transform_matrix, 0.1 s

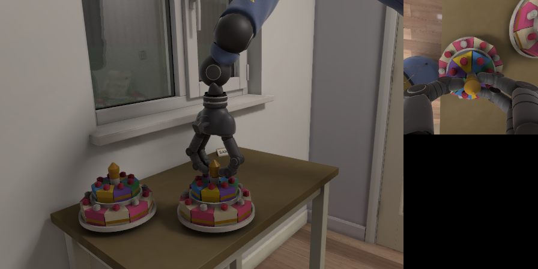R 756 2 127, 3 -1 -100, 90 -44 4, 22, tips 0 -24 159, 15 21 160, -15 21 160. Base. Camera 595 790 441, 23 -94 -25, -97 -23 -4
matrix: 0.443 0.896 0.034 0.756 0.897 -0.442 -0.011 0.002 0.005 0.036 -0.999 0.127; gripper: 0.022; thumb: 0.000 -0.024 0.159; index: 0.015 0.021 0.160; middle: -0.015 0.021 0.160
base: 0.000 0.000 0.000

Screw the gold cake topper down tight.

matrix: 0.444 0.895 0.034 0.755 0.896 -0.444 -0.011 0.003 0.005 0.035 -0.999 0.127; gripper: 0.003; thumb: 0.000 -0.015 0.154; index: 0.015 0.014 0.157; middle: -0.015 0.014 0.157
